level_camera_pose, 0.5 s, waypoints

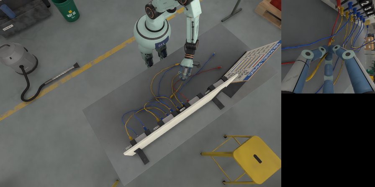R 223 1127 548, -22 58 -78, -91 -41 -5, 0, tips 0 -7 148, 5 4 148, -6 5 148. Base. Camera 2083, -8 93 36, 100 8 0
R556782387478558422409459495000t500500500i500500500m500500500 B500500500

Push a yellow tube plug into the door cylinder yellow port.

R565755389513559421420459456000t500513494i486491491m514491492
